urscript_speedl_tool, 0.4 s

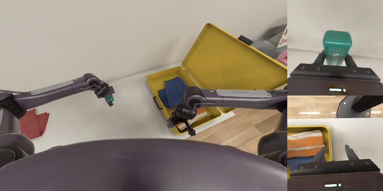R 191 607 167, 0 100 0, -90 0 -44, 66. L -274 615 397, -22 86 45, -90 0 -43, 58. Base. Head 0 58. Camera 781, 0 85 53, 100 0 0

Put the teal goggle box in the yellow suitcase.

speedl(in_tool([-0.001, -0.002, 0.001, 0.00, 0.00, 0.00]), a=5) # right
rq_move(103) # right
speedl(in_tool([0.000, -0.002, 0.001, 0.00, 0.00, 0.00]), a=5) # left
rq_move(135) # left
set_base([0.095, -0.278, -0.261])
set_head([0.00, 0.00])
